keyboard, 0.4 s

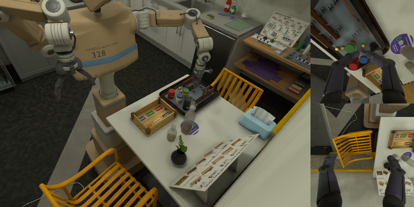R -285 541 583, 0 100 0, 78 0 62, 126, tips 0 -74 146, 0 74 147. L 316 824 981, -1 100 2, 8 2 -100, 12, tips 0 15 146, 0 -14 146. Base. Camera 1947, 5 72 69, 100 -6 0

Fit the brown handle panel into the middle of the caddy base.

L> d53 r9 w25 k1 q17 x1
